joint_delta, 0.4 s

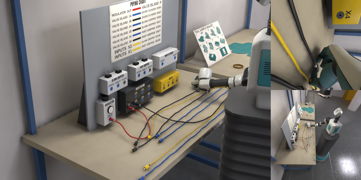R joints 6 36 61 -17 -48 17, 378 -672 2, -30 -63 -72, 93 -37 -6, 12, tips 18 28 107, 17 66 107, 6 44 74, -10 41 66, -21 39 60. Torso joints 414. Base. Camera 9 1554 963, 32 -86 -40, -94 -35 -1

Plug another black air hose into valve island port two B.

R501498495498504502493t500505500i500496501m500500500r500500500l500500500 B500500500
